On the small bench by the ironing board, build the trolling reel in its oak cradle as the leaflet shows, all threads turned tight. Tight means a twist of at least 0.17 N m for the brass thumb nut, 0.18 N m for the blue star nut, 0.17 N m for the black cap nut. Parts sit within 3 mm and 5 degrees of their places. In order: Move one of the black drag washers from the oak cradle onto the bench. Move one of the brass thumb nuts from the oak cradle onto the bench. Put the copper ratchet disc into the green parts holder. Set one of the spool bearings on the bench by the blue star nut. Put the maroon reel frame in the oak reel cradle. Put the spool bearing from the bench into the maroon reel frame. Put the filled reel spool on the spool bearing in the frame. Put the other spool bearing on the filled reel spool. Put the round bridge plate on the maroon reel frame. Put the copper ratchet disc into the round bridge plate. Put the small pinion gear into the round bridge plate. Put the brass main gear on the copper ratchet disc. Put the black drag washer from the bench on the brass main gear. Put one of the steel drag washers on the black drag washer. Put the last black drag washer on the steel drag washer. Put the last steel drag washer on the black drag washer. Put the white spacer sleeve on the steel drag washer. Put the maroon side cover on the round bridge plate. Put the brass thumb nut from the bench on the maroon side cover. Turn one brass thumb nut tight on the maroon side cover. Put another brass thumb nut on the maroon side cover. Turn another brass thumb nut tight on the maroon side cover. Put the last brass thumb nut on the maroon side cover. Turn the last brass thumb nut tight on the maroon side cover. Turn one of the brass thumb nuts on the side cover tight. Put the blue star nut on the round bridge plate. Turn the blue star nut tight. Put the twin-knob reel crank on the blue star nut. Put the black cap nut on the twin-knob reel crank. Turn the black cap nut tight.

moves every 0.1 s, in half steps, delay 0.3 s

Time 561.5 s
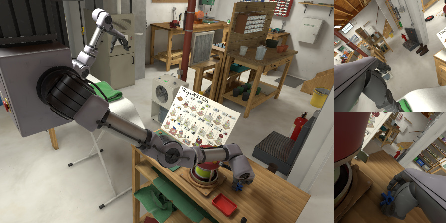C531 R600697426500600501565499576033t515520624i523574625m505562626r489540566l473537559e511622391 L434595591500600500427500432096t515512623i526395624m505394625r484394622l460398603e389609533

R500500500t501518495i499489498r500500497l500500498
Rl500500498
Rt501519495r500500497l500500498
R500498500
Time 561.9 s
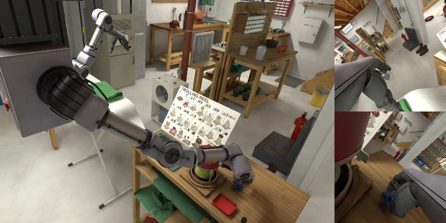C531 R600697426500600501565499576026t516526623i523572625m505561625r489540562l473537556e511622391 L434595591500600500427500432096t515512623i526395624m505394625r484394622l460398603e389609533

R500480500i499490498m500490496r500501497l500501498
R500458500
R502434500
R502416500t500520494i499489498r500501498l500501498
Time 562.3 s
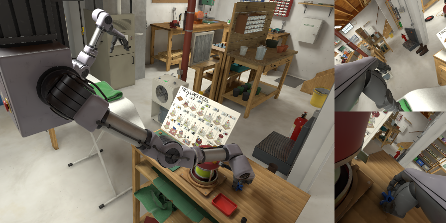C531 R600696426500600501565499576025t515526624i523571625m505560625r489540559l473537554e511622391 L434595591500600500427500432096t515512623i526395624m505394625r484394622l460398603e389609533

R500400498
R498394500
R492394501500498502500
R480394503500496502500r500501500l500501499
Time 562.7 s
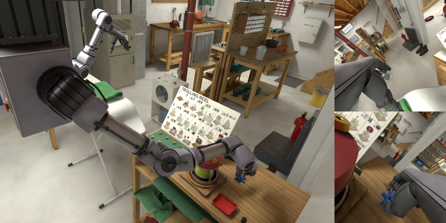C531 R600682426501600500565499576024t515526624i523571625m505559625r488542557l473539552e509626385 L434595591500600500427500432096t515512623i526395624m505394625r484394622l460398603e389609533

R460400505500494502500
R442416508500492502500
R423432511500490502500
R411444513500486502500
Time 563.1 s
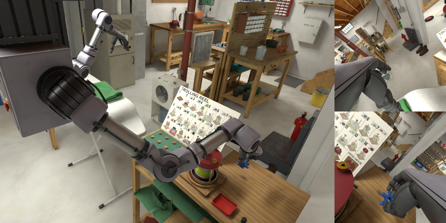C531 R597659426501600500563499577024t514526624i523571625m505559625r488542556l472540551e509626378 L434595591500600500427500432096t515512623i526395624m505394625r484394622l460398603e389609533

R401458513500486502500
R399464513502486502500
R397470516502484502500
R403470515500484502500
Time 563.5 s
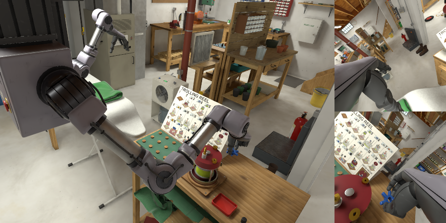C531 R581646429501600500557499582025t514525624i523571625m505559625r488543556l472540550e506629369 L434595591500600500427500432096t515512623i526395624m505394625r484394622l460398603e389609533

R421474512500488502500
R443482510500492502500
R470492505
hold
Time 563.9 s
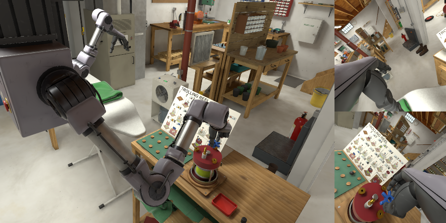C531 R560639431502600501549499587025t514525624i523571625m505559625r488543556l472540550e501632360 L434595591500600500427500432096t515512623i526395624m505394625r484394622l460398603e389609533

R500500500
hold
hold
Rt502521494m500490496
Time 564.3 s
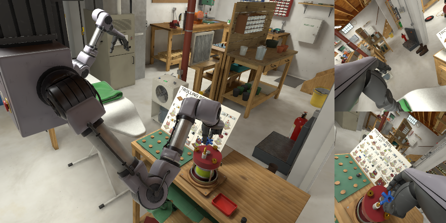C531 R555637432501600501547499588025t514525624i523571625m505559625r488543556l472540550e499633358 L434595591500600500427500432096t515512623i526395624m505394625r484394622l460398603e389609533

hold
hold
R500514502
R501526504502500500500
R501534506
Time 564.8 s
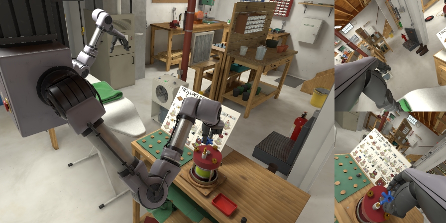C531 R555637432501600501547499588025t515526624i523571625m505560625r488543556l472540550e499633358 L434595591500600500427500432096t515512623i526395624m505394625r484394622l460398603e389609533

R501532504502500500500
R500528502
R500524500
R500528502
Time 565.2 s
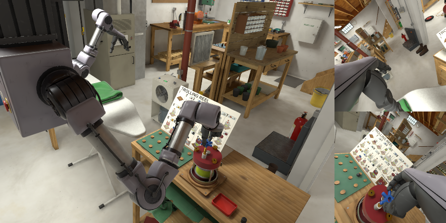C531 R555642433501600502547498588025t515526624i523571625m505560625r488543556l472540550e497635359 L434595591500600500427500432096t515512623i526395624m505394625r484394622l460398603e389609533

R500538500
R500536500
R500524500
R500510500
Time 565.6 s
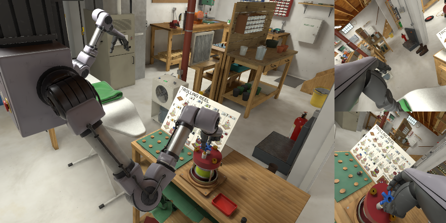C531 R555648433501600502547498588025t515526624i523571625m505560625r488543556l472540550e494637359 L434595591500600500427500432096t515512623i526395624m505394625r484394622l460398603e389609533

R498504500m500491497
hold
hold
hold
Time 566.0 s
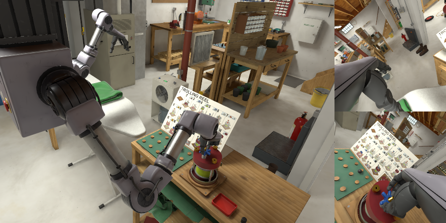C531 R555653433501600502547498588025t515525624i523571625m505559625r488543556l472540550e492639359 L434595591500600500427500432096t515512623i526395624m505394625r484394622l460398603e389609533

R500490500
R500476500
R500462500
R502450502
R504444501
R500456500
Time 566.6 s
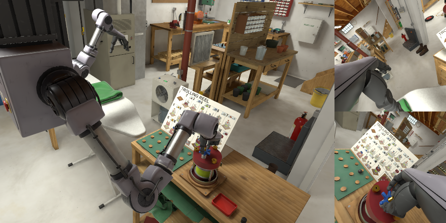C531 R555652433500600502547498588025t515525624i523571625m505560626r488543556l472540550e493638359 L434595591500600500427500432096t515512623i526395624m505394625r484394622l460398603e389610533

R500466498
R500468500
R500480500
hold
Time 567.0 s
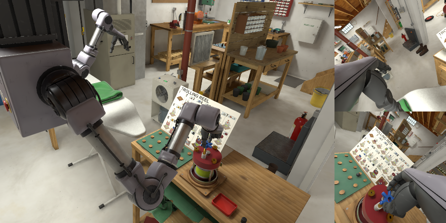C531 R555642434501600502547497588025t515526624i523572625m505560626r488543556l472540550e497635359 L434595591500600500427500432096t515512623i526395624m505394625r484394622l460398603e389609533

hold
hold
hold
hold
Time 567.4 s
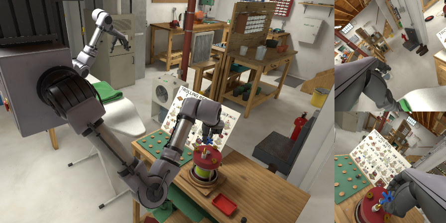C531 R555638433501600502547498588025t515526624i523572626m505560626r488543556l472540550e499633359 L434595591500600500427500432096t515512623i526395624m505394625r484394622l460398603e389609533

hold
R500514500502498498500
R500528500501498496500
R498534498501500496500
R498532500501500496500
R500526500
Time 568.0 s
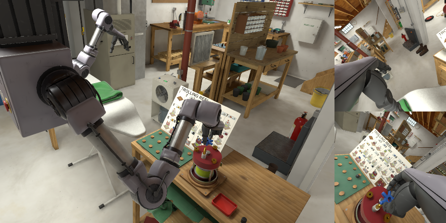C531 R555640433502600503546497589025t515526624i523572626m505560626r488543556l472540550e498633358 L434595591500600500427500432096t515512623i526395624m505394625r484394622l460398603e389609533

R500524500
R500530500
R500536500
R500534500
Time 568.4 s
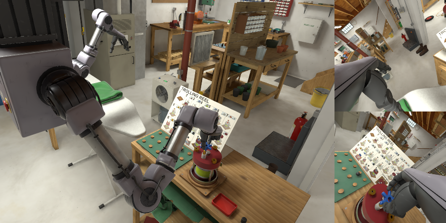C531 R555646433504600503546495589025t515526624i523572625m505560626r488543556l472540550e495636357 L434595591500600500427500432096t515512623i526395624m505394625r484394622l460398603e389609533

R498530498
R498530498i499490498m500489495
hold
R498528498
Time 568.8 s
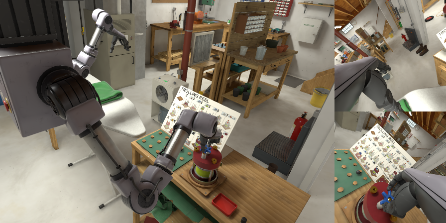C531 R555650434505600504546495589025t515525624i523571625m505559626r488543556l472540550e492638358 L434595591500600500427500432096t515512623i526395624m505394625r484394622l460398603e389609533

hold
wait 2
R498512498
R498498498
R498484498
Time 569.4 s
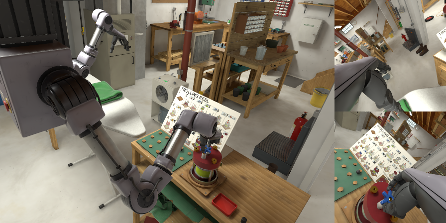C531 R556650434505600503546495589025t515525624i523571625m505558625r488543556l472540550e492638358 L434595591500600500427500432096t515512623i526395624m505394625r484394622l460398603e389610533

R500470500
R502460502
R502460502
R502462500
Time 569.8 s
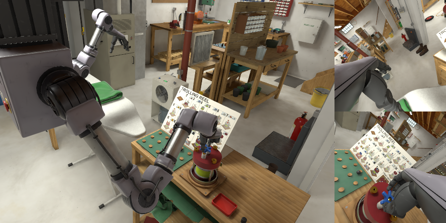C531 R555648433504600503546495589025t515525624i523571625m505559625r488543556l472540550e493638358 L434595591500600500427500432096t515512623i526395624m505394625r484394622l460398603e389610533

R500466500
R500478500
hold
hold
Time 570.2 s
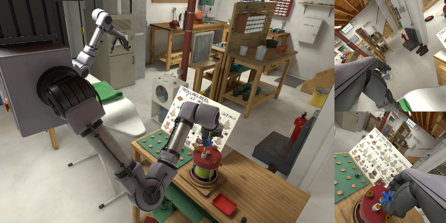C531 R556640434504600503546495589025t515525624i523571625m505559625r488543556l472540550e497635358 L434595591500600500427500432096t515512623i526395624m505394625r484394622l460398603e389609533

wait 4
R500514500501502496500
R498528500503502493500
R496536501503502493500
R500532502501500494500
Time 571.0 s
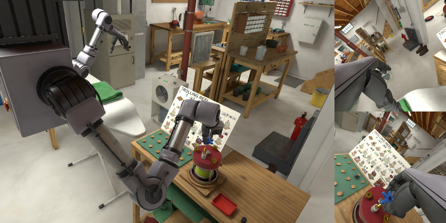C531 R556639434504600503546495589025t515525624i523571625m505559625r488543556l472540550e498634358 L434595591500600500427500432096t515512623i526395624m505394625r484394622l460398603e389609533

R500528502501500496500
R500524500
R498536498
R498552498
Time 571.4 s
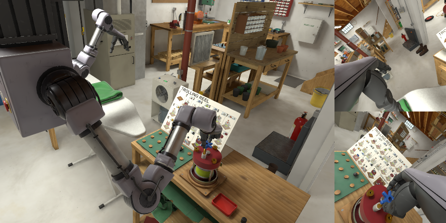C531 R555645434508600505546492588025t515525624i523571625m505559625r488543556l472540550e493637357 L434595591500600500427500432096t515512623i526395624m505394625r484394622l460398603e389609533

R498556498
R500530502t501515496i499493498m500494498
R504520501m500495499
hold
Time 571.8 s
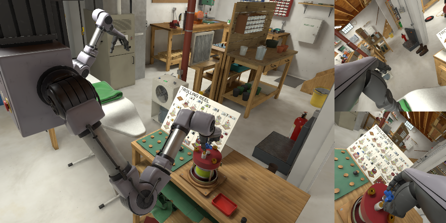C531 R555650434509599505546492588011t516533622i522566624m505553623r488543556l472540550e490639357 L434595591500600500427500432096t515512623i526395624m505394625r484394622l460398603e389610533

hold
R502520502m500496498
hold
hold
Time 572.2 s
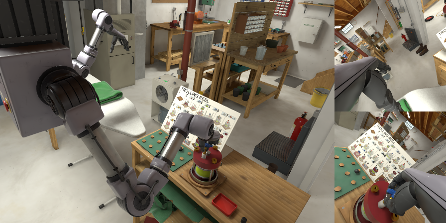C531 R555652433510599505546491588004t517536621i522560623m505550623r488543556l472540550e489640357 L434595591500600500427500432096t515512623i526395624m505394625r484394622l460398603e389609533

R502514502t499508498i500501501m500498499
R500508502t499505499i500503501m500499500
R500506502t499502500i500503501m500501500
R500502502500500500500t499503500i500501500m500499500
R500502502t499502501i500500501
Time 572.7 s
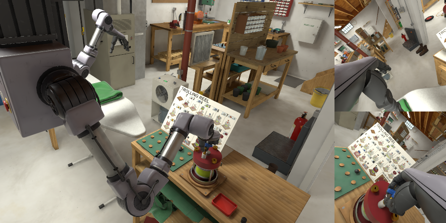C531 R555652434510599505546491588004t517536621i522561623m505550623r488543556l472540550e489640357 L434595591500600500427500432096t515512623i526395624m505394625r484394622l460398603e389610533

R500500502m500499501
R500498502t499502500l500500501
R501496504m500498500r500500501
R501494504t499503500i500499500
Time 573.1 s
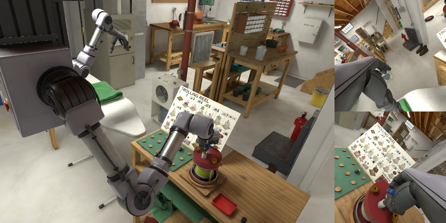C531 R555651434510599504546492588006t517535623i522563624m505551623r488543556l472540550e489640357 L434595591500600500427500432096t515512623i526395624m505394625r484394622l460398603e389609533

R502490502l500500501
R502484500r500499501
R502480500i500499500m500498500l500499501
R502478500m500497500r500499501
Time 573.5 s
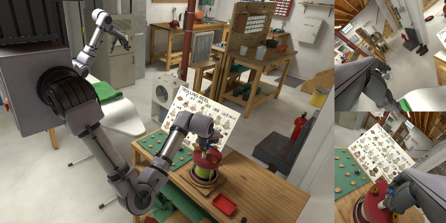C531 R555651434509599505546492588006t517535623i522562625m505550624r488543557l472540551e490640358 L434595591500600500427500432096t515512623i526395624m505394625r484394622l460398603e389609533

R502478500t499503499i500499500
R502476500i500499500r500500501l500500501
R500478500
R500482500t499500500m500501500r500500501
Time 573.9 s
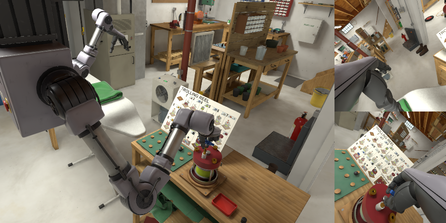C531 R555647434509599505546491588004t517536624i522561625m505549625r488542558l472539552e491639357 L434595591500600500427500432096t515512623i526395624m505394625r484394622l460398603e389609533

R500486500m500499500r500500502l500499501
R500490500
R500496500m500501500
Rt500501500m500499500l500500501
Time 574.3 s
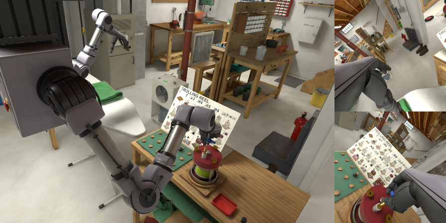C531 R555643434510599505546491588001t516538623i522560625m505548624r488542559l472539553e493637357 L434595591500600500427500432096t515512623i526395624m505394625r484394622l460398603e389609533

Rr500499500
R500496500
R500480500i500499500
R504464499
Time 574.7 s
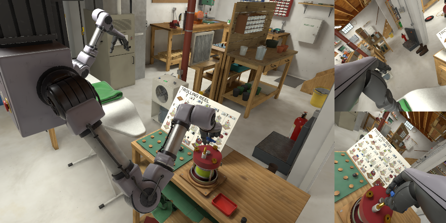C531 R555642434510599505546491588001t515538623i522560625m505548625r488542560l473538554e494637357 L434595591500600500427500432096t515512623i526395624m505394625r484394622l460398603e389609533

R526470496504502499500
R548488494506504499500
R554512493508504499500t500501500
R544528495
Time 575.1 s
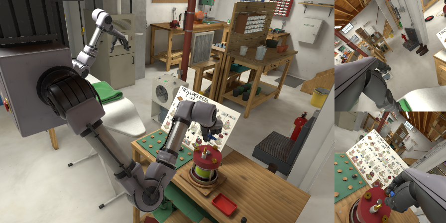C531 R556637434510599505546491588001t515538623i522560625m505548625r488541560l473539555e496635357 L434595591500600500427500432096t515512623i526395624m505394625r484394622l460398603e389609533

R539536493506502497500m500498499
R540536495506504497500t500502500i500499500
R538534496506504499500
R540534495506502499500
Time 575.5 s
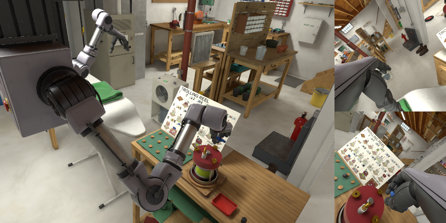C531 R566640433510599509548487587001t515538623i522559625m505548625r488541560l473539555e499632355 L434595591500600500427500432096t515512623i526395624m505394625r484394622l460398603e389609533

R540534495506502497500t500503499i500499500m500498499
R538534496506504497500m500497499l500500499
R538536496t500503499i500499500r500501499
R539534493504504497500
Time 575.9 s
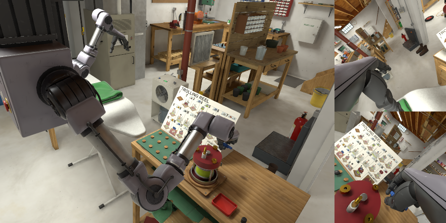C531 R574647432511599513550483585000t515538624i521559625m505547625r488541560l473539555e499632356 L434595591500600500427500432096t515512623i526395624m505394625r484394622l460398603e389609533

R540534495506504497500
R538534496506502499500
R538536496506502499500
R535534494506504497500
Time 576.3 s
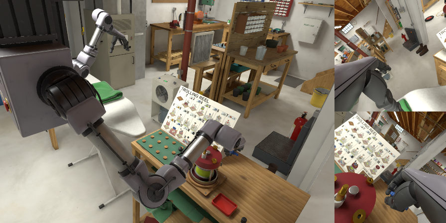C531 R583655431513598516552480583000t516539623i521558625m505547625r488542559l473539554e500632359 L434595591500600500427500432096t515512623i526395624m505394625r484394622l460398603e389609533

R535538494
R536536496504502497500
R530540497504502499500
R524546496504502499500
